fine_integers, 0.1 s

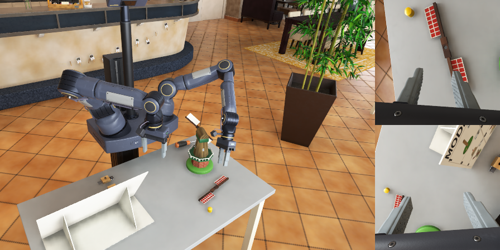R 494 -164 341, 0 0 -100, -86 -51 0, 73. L 537 214 139, 29 -36 -89, -91 20 -37, 41. Base. Camera 1258 -631 1018, -66 54 -52, 61 79 5
49432,-16422,34095,-27267,15561,19,7337,53687,21406,13902,-18354,24263,-7420,4071,0,0,0

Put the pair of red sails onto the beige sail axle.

49426,-16410,34097,-27277,15565,37,7337,54020,21918,10568,-22084,23771,-8635,4071,4,-2,1
